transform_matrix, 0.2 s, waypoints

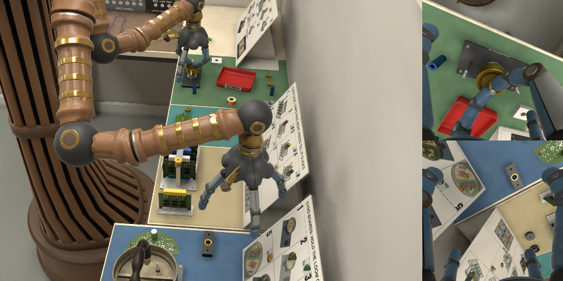R 445 -679 1013, 0 0 -100, 0 100 0, 195, tips 0 -110 179, 109 0 179, 0 109 179, -109 0 179. L 471 188 868, 0 0 -100, -79 62 0, 4, tips 0 11 162, 115 0 177, 0 -12 163, -115 0 177. Base. Camera 143 -1465 1973, 19 72 -67, 98 -21 5
right matrix: -1.000 0.001 0.000 0.445 0.001 1.000 -0.001 -0.679 0.000 -0.001 -1.000 1.013; gripper: 0.195; thumb: 0.000 -0.110 0.179; index: 0.109 0.000 0.179; middle: 0.000 0.109 0.179; ring: -0.109 0.000 0.179
left matrix: -0.618 -0.787 0.000 0.471 -0.787 0.618 0.004 0.188 -0.003 0.003 -1.000 0.868; gripper: 0.004; thumb: 0.000 0.011 0.162; index: 0.115 0.000 0.177; middle: 0.000 -0.012 0.163; ring: -0.115 0.000 0.177
base: 0.000 0.000 0.000

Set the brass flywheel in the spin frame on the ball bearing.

right matrix: -1.000 0.000 -0.001 0.445 0.000 1.000 0.001 -0.680 0.001 0.001 -1.000 1.013
left matrix: -0.613 -0.790 -0.003 0.471 -0.790 0.613 -0.003 0.187 0.005 0.001 -1.000 0.857; gripper: 0.000; thumb: 0.000 0.000 0.152; middle: 0.000 0.007 0.146; ring: -0.116 0.000 0.177
